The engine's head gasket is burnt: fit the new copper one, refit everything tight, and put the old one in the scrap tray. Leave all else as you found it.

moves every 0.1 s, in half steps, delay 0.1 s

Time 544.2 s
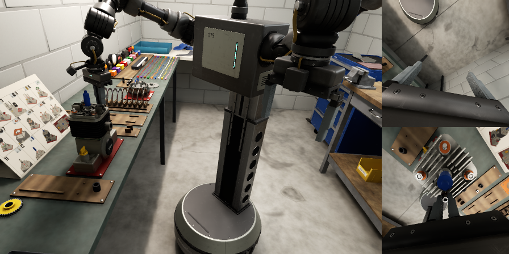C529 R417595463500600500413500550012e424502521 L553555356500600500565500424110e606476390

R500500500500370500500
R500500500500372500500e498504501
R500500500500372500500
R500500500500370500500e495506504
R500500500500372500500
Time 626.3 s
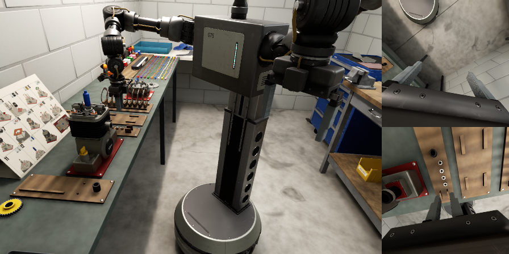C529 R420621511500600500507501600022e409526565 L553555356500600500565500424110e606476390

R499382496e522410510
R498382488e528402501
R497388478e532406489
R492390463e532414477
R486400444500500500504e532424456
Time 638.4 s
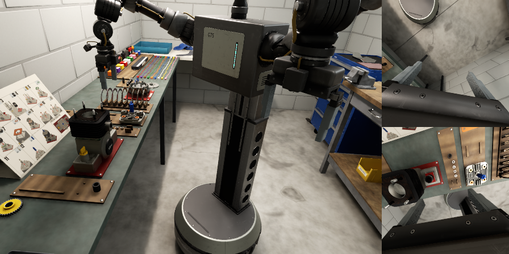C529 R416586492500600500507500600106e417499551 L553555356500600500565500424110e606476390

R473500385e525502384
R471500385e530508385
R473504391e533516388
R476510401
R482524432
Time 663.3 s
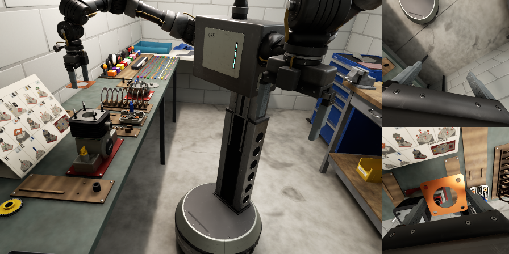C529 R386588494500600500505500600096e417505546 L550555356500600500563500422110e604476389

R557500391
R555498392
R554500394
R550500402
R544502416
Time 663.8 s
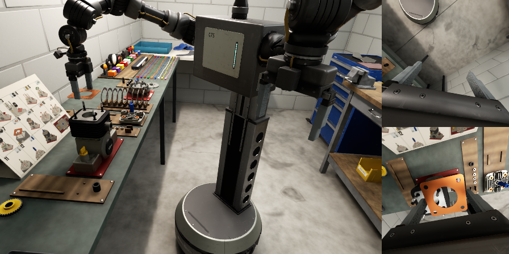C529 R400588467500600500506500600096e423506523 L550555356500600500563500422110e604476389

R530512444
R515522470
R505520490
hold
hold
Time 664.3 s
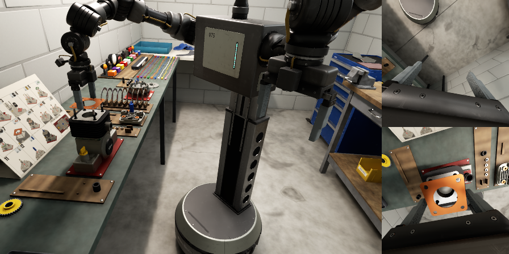C529 R407592454500600500506500600096e428509511 L550555356500600500563500422110e604476389

hold
hold
hold
R499504503
R499506503
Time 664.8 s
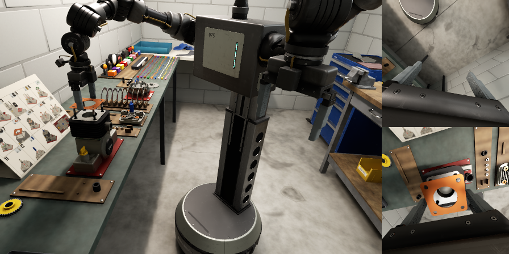C529 R407592454500600500506500600096e428509512 L550555356500600500563500422110e604476389

R499510503
R501512502
R501518502
R502524499
R500528500
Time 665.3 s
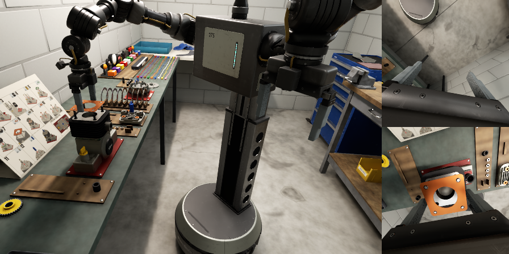C529 R407595455500600500506500600096e427511512 L550555356500600500563500422110e604476389

R500528500
R501528502
R501528502
R500520500
R500510500
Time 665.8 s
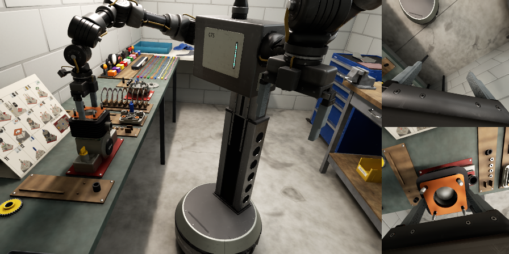C529 R407602455500600500506500600096e426516511 L550555356500600500563500422110e604476389

R500504500
hold
hold
hold
R500500500500502500508
hold
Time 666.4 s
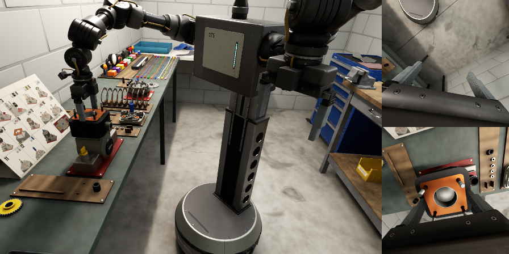C529 R407604455500600500506500600096e426517511 L550555356500600500563500422110e604476389

R500500500500500500500
hold
R501490502
R501474502
R501450502
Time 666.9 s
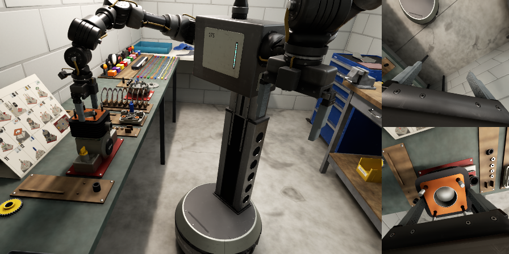C529 R407602455500600500507500600104e426516511 L550555356500600500563500422110e604476389

R501426502e516448503
R506422525500500500497e506438530
R517444564e486438574
R524472599e468452609
R526490618499500498497
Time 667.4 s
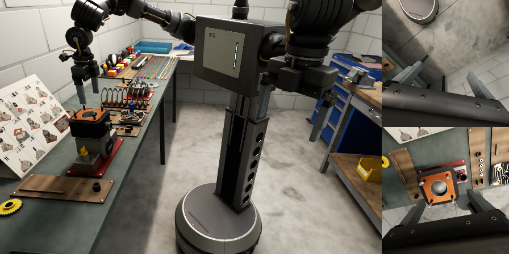C529 R409588462499600500507500600101e426505518 L551556356500600500563500422110e604476389

R527498622499500498493
R528502619
R530502617502500499497
R530500618e489496615
R530500618502500499496e496498615
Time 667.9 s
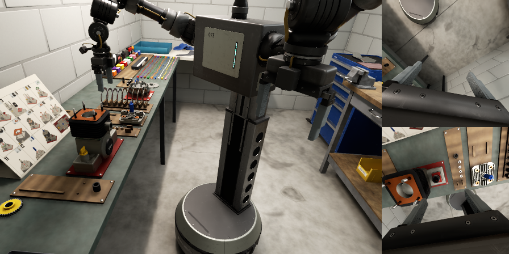C529 R416587494500600500507500600091e418500553 L550555356500600500563500422110e604476389

R529502621e502504615
R527508620499500498497e506514616
R526514618
R527530613502500499496
R526548605
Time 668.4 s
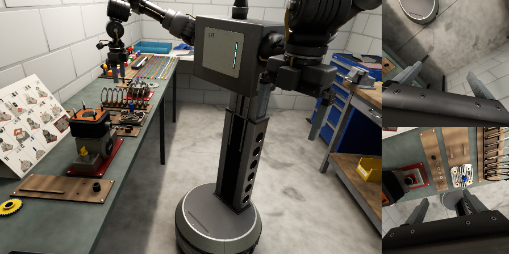C529 R422589520500600499507501600080e419503577 L550555357500600500563500422110e604476389

R523570589502500499497
R517590570
R512602551e495562531
R508606531
R504594518
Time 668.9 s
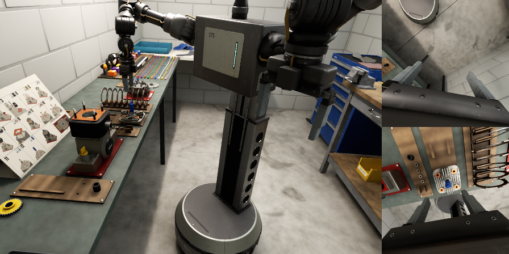C529 R426609539500600500507500600077e419517595 L550555357500600500563500422110e604476389

R502576508
R501546502
R500520500
R500504500
hold
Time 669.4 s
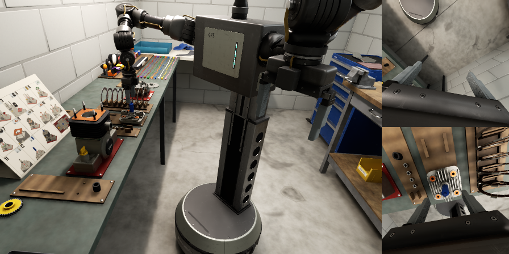C529 R426623540500600500507500600077e417526594 L550555356500600500563500422110e604476389

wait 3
R499500498
hold
hold
R500498500
hold
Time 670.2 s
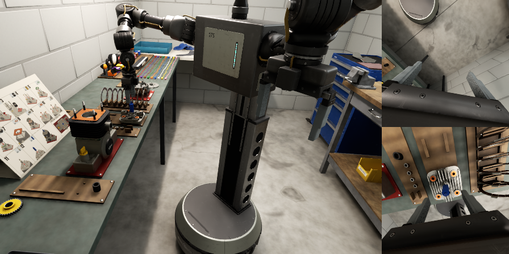C529 R426623540500600500507500600077e417526593 L550555356500600500563500422110e604476389

hold
R501522502500502500460
R501544502500502500460e494536496
R499564503500500500460e494556494
R498570501500500500465e494560496 Le499500503
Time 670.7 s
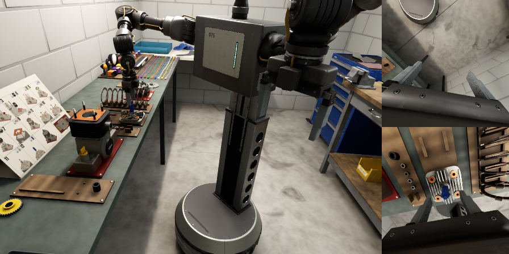C529 R427628540500600500507500600060e416529593 L550555356500600500563500422110e604476389

R500564500e495556497
R500548500
R501538502
R500530500
R500518500
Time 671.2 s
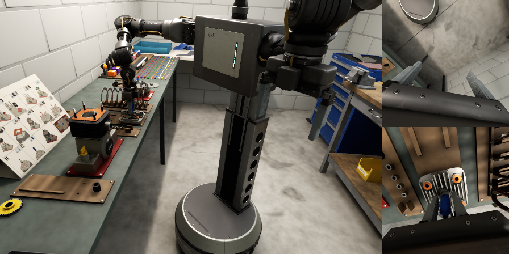C529 R426641541500600500508500600032e415540592 L550555356500600500563500422110e604476389

hold
hold
R502498499500500500492
hold
hold
R500500500
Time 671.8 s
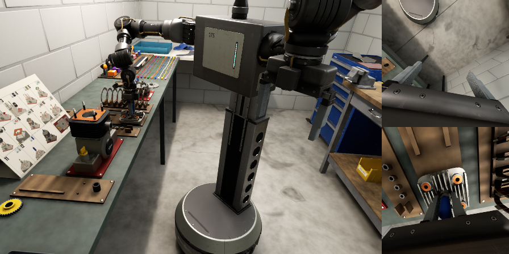C529 R426643540500600500507500600024e415542591 L550555356500600500563500422110e604476389

R500500500500500500496
hold
R501500502500500500490
R501500502500500500490
R501500502500500500490
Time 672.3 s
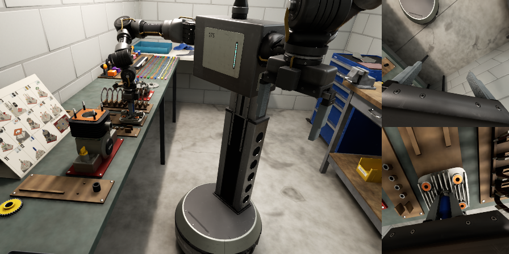C529 R426643540500600500507500600020e415542591 L550555356500600500563500422110e604476389

hold
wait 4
R500484500
R500466500
R499444498
R500426500
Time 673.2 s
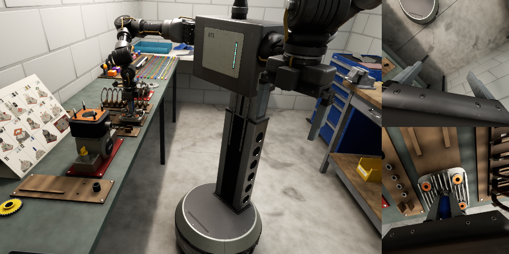C529 R426639541500600500507500600020e415541592 L550555357500600500563500422110e604476389

R501408497
R500398494e508446512
R498396488e507440502
R497396484e507430496
R494396477e507426489
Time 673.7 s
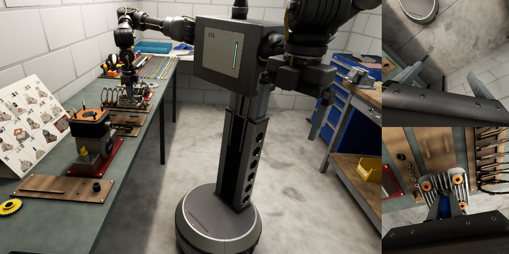C529 R426617539500600500507500600020e417530595 L550555357500600500563500422110e604476389

R494398468500498500500e508416480
R490402457e508418466
R488408445e508416453
R485418434e508420441
R482428426e505430433
